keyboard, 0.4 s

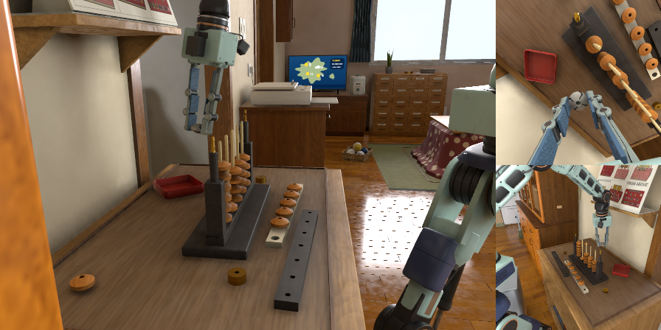R -103 142 831, -18 98 -8, 81 10 -58, 33. Base. Camera 339, 0 27 96, 100 2 0

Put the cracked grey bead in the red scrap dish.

> a25 f37 w48 k5 e11 j4 x7
